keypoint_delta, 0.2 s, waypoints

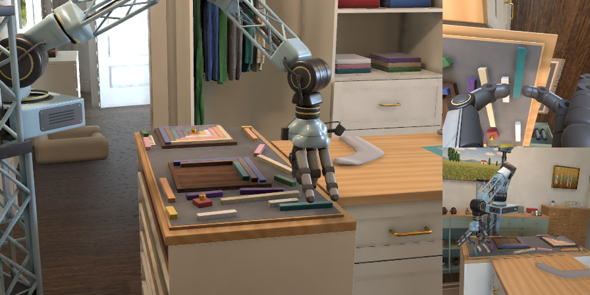R 210 503 1506, -1 100 1, 23 1 -97, 21, tips 0 -23 158, 30 122 159, 0 21 160, -30 122 159. Base. Camera 575, 0 26 97, 100 0 0

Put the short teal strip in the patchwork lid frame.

R504500491505500499501499498t500501500i500503497m500500500r500503497 B500500500
